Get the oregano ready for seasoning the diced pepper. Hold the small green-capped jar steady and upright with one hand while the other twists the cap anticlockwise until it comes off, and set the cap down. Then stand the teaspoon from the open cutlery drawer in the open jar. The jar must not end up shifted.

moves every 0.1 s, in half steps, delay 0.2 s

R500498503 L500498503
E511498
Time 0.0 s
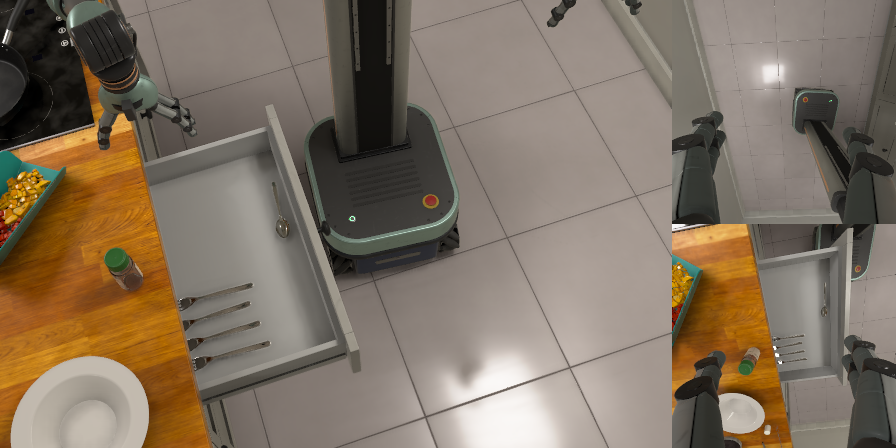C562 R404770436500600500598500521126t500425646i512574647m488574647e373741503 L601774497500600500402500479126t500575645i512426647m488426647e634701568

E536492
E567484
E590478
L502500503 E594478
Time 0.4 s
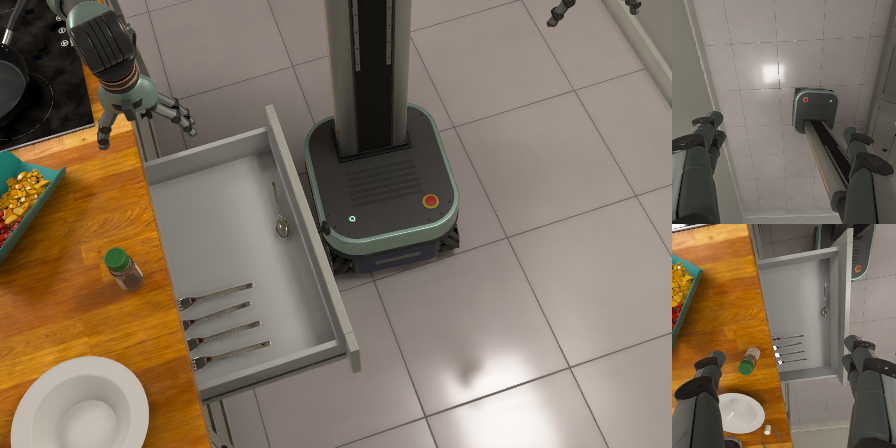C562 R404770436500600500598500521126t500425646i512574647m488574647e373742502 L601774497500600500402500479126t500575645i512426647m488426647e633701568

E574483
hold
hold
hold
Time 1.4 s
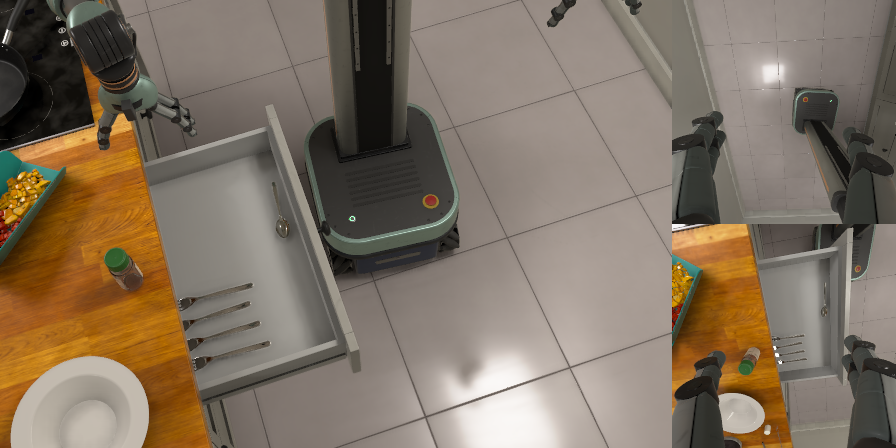C562 R404770436500600500598500521126t500425646i512574647m488574647e374742502 L601774497500600500402500479126t500575645i512426647m488426647e634701568

R504508481499508478500t500511500i500489500m500489500e499476506 L497504486497496507500t500489500i500511500m500511500
R504512472500512471500t500508499i500490499m500490499e499492504 L496504480496496509500t500491500i500511500m500511500
R505516466499514466500t500507500i500489500m500489500e502508498 L494508475496494511500t500493500i500511500m500511500
R506518464498516464500t500506500i500491500m500491500e502526491 L494510471497492513500t500494500i500511500m500511500
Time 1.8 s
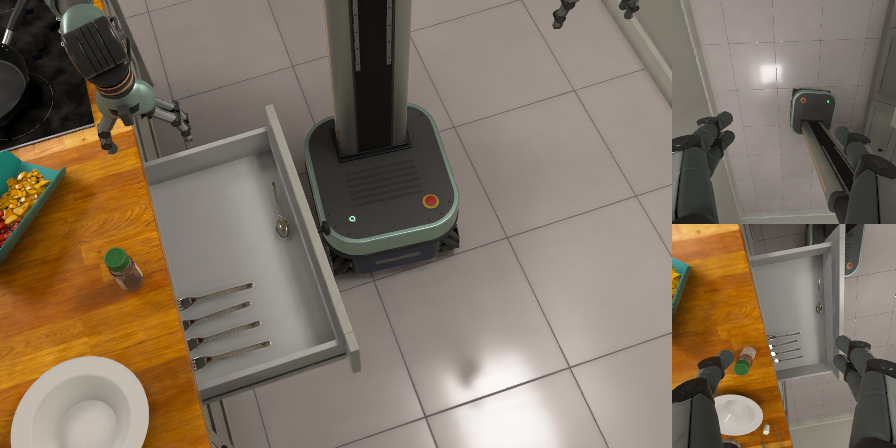C562 R405771433508600500598492518109t500436646i512562647m488562647e373738504 L601775495497600499403497477110t500564646i512437647m488437647e633700567

R504520464498516464500t500506500i500495500m500495500e503526493 L493512467495490515500t500494500i500511500m500511500
R505520466498516464500t500503500i500500499m500500499e501516496 L492514463493490516500t500494500i500511500m500511500
R507520468498516464500t500503501i500494500m500494500e498504502 L491518461491490516500t500493500i500511500m500511500
R508520470496516464500t500499500i500499500m500499500e502504498 L491520459491490516500t500492500i500504500m500504500
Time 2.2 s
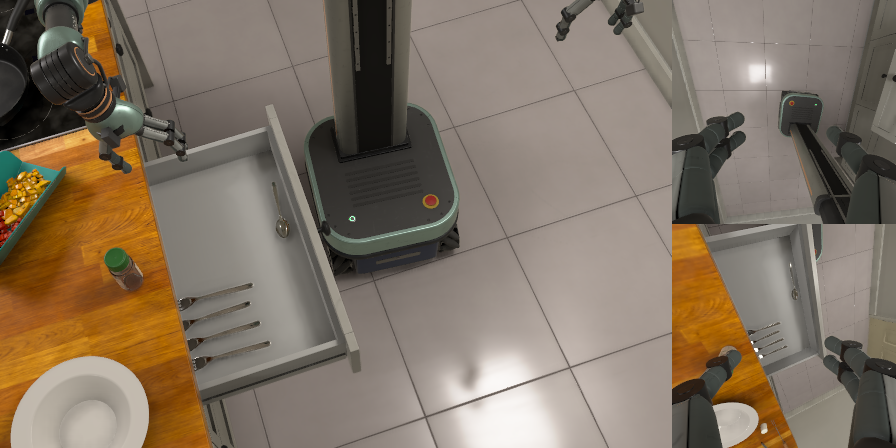C562 R407775425533594497594467508091t500444646i512552647m488552647e373742502 L599777488488599496405488472088t500556646i512450647m488450647e632698563

R508520470496518464500t500503499i500497500m500497500e502504498 L489520459492490518500t500491500i500505500m500505500
R506520470497518466500t500513499i500492500m500492500e500506500 L491520461493490516500t500491500i500504500m500504500
R506522470497518466500t500502500i500501500m500501500e498504502 L490522461491488516500t500491500
R506522472496518464500e500500500 L490524461491488516500t500496499i500506499m500506499e508500480
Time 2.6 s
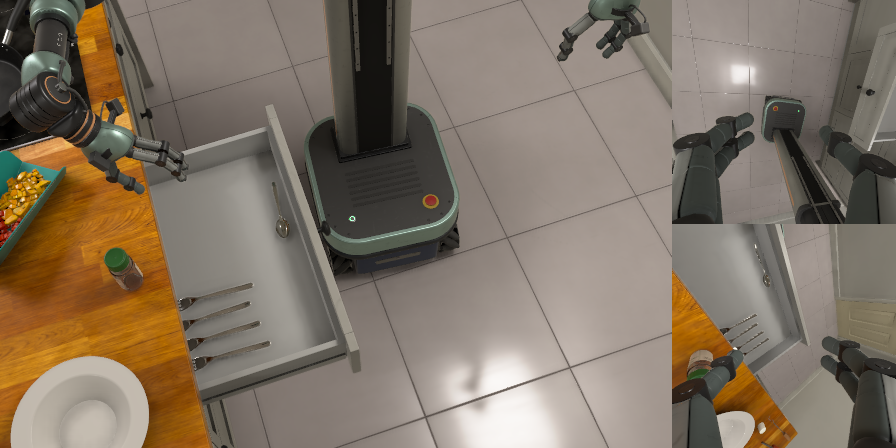C562 R409779418556582491583444498086t500446646i512549647m488549647e373743503 L597782479477597490409475466071t500547646i512459647m488459647e631696556

R509522474495520466500i500505500m500505500e500506500 L490524463491488516500i500501500m500501500e499500466
R509520476495520466500e500506500 L492524465491488514500t500499500
R509518477495520466500e500504500 L490524465491488514500
R508518480495520466500e500508502 L489526468491488514500i500499500m500499500
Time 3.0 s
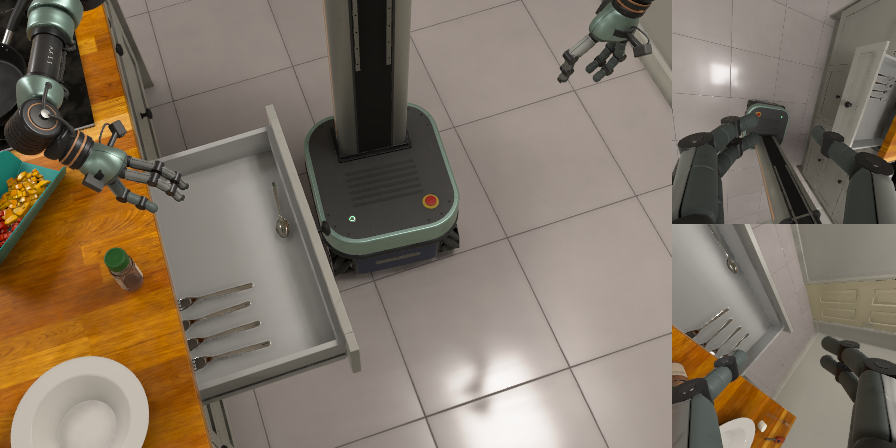C562 R410784411573566480565425489084t500449646i512549647m488549647e373744503 L594787471467593483416463461058t500540645i512465646m488465646e631695549

R510516481495520466500e497512505 L491526469491488514500t500499500
R511516483495520466500e497518507 L492524471489488515500
R509516486495522466500e499520506 L494524473488486513500
R510514488495522466500e499528513 L497524476490486512500
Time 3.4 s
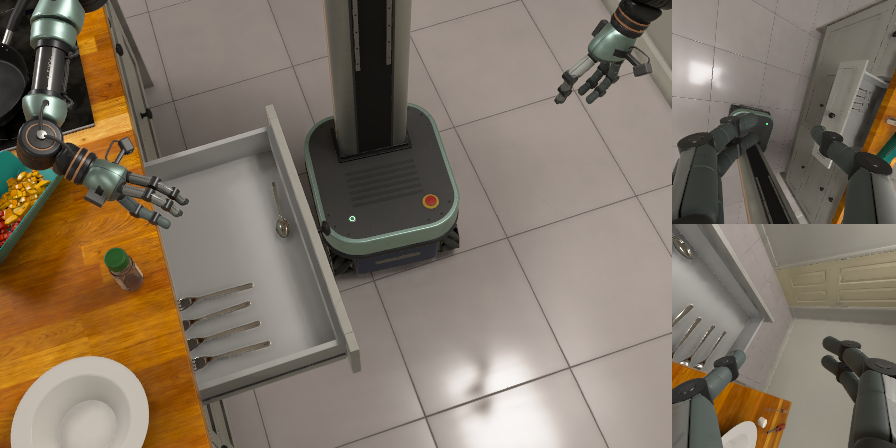C562 R412788406583546467543411484085t500448646i512550647m488550647e373745503 L592792463460588474424452456058t500539646i512463647m488463647e631696543

R508514492495522466500e499530515 L498522480490486512500
R507516494495524466500e499536515 L496522480490484512500
R507514494497524468500e500534518 L497520484490484510500
R505512497497524468500e500538520 L499518486490484510500
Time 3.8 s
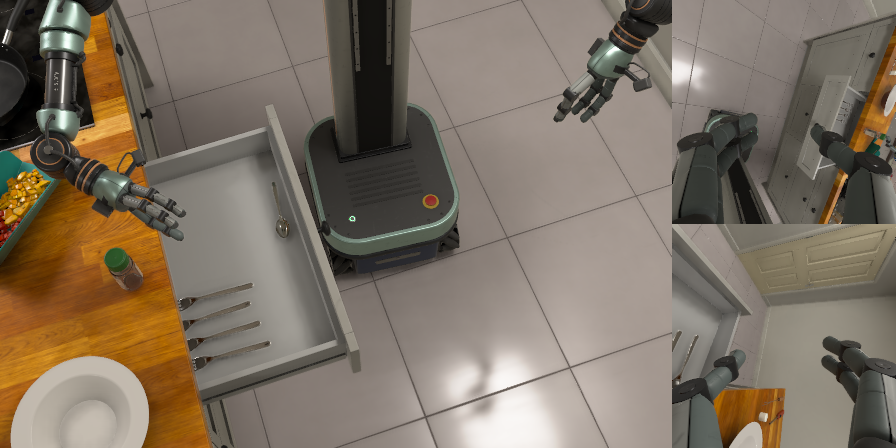C562 R414791402585524453518403483085t500448646i512550647m488550647e373751505 L590797457455582464433442453058t500538646i512463647m488463647e633700539

R504512499497524468500e502538520 L500516490490484512500
R502510502497524468500 L502516491490484510500
R500512502499524469500 L503514493492484510500
R499510504499524469500 L503512495492484510500
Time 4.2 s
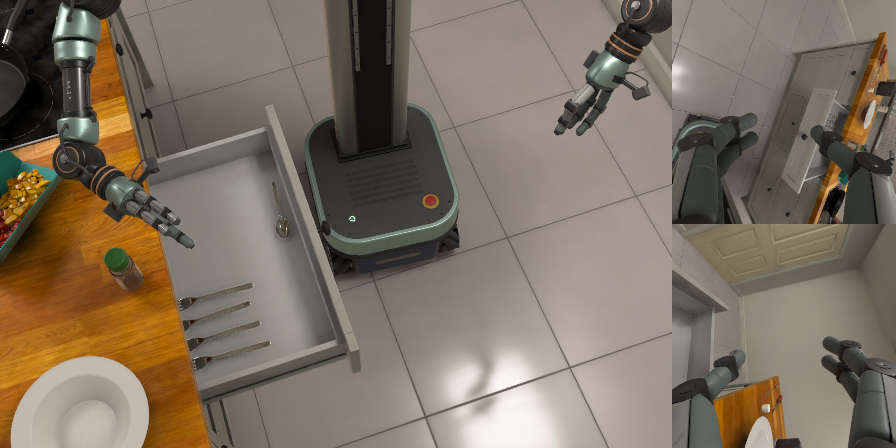C562 R414794400577501436489402485085t500448646i512550647m488550647e373760510 L590802453453574452445433450058t500538646i512463647m488463647e637706538

R497510507499526467500 L505512497492482510500
R497508507498526470500 L506512499493482508500
R498508509499524469500 L506510501493482508500
R496510509499524469500 L508508500493482508500
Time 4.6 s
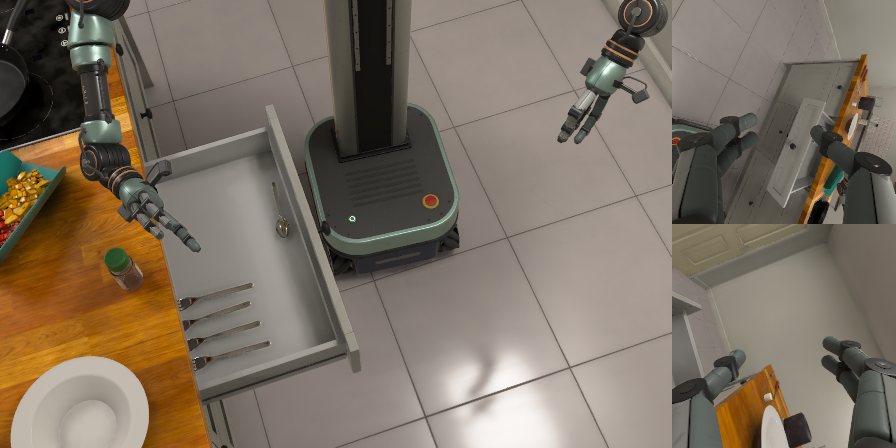C562 R414796400565487425467406488085t500448646i512550647m488550647e374765514 L590804451455569444455428448058t500538646i512463647m488463647e639711539

R494510510499526469500 L509508502494482510500
R494508511499526469500 L509508502495482507500
R494508511499526469500 L509506504495482507500e515542532
R493510514499526469500 L511506506495480507500e515554540
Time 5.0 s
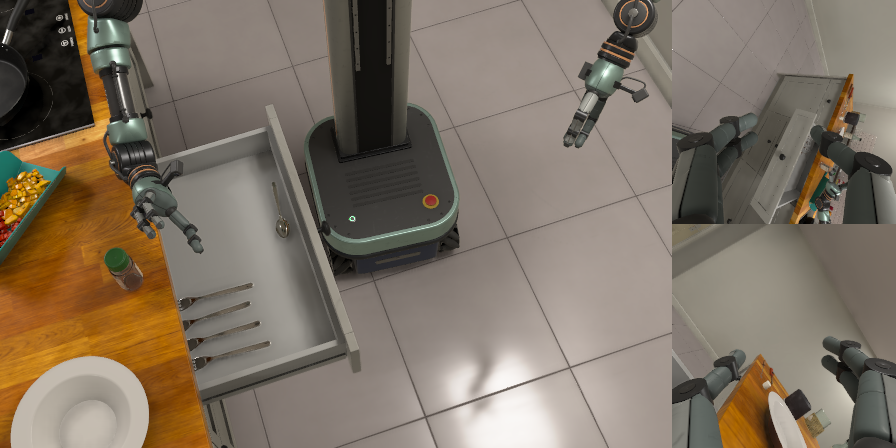C562 R412798401546474415446416497085t500448646i512550647m488550647e377774520 L592807450459564435466423446058t500538646i512463647m488463647e643718544

R491510514500524471500 L512506508495480507500e515564548
R491512516501526469500 L512506510497480507500e511570551
R491512516501526469500 L512502510497480505500e508580556
R491514516501526469500 L510504508499480504500e501596561
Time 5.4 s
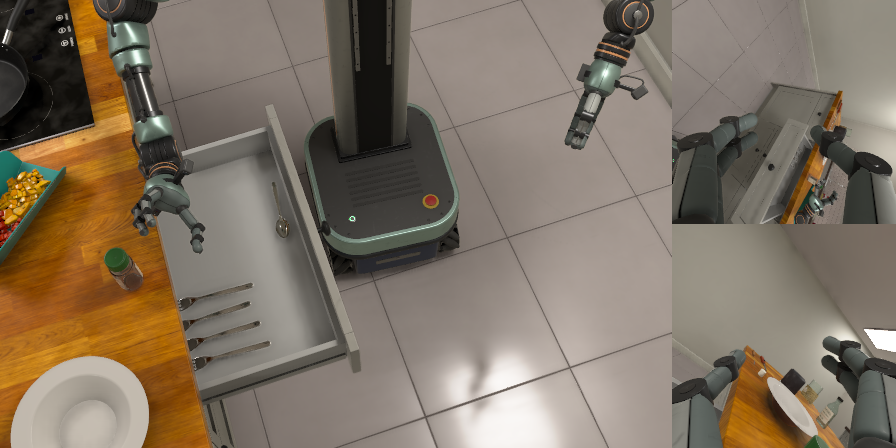C562 R410801403523466409429430508085t500448646i512550647m488550647e381784526 L594808450465560428478420444058t500538646i512463647m488463647e646729551

R489516517500526471500 L506506507499480506500e497572542
R487520517502526471500 L507506505499480506500e496540521
R489522515502526471500 L509502502501482506500e494538520
R489522517502526471500 L509502502501482506500e488566531
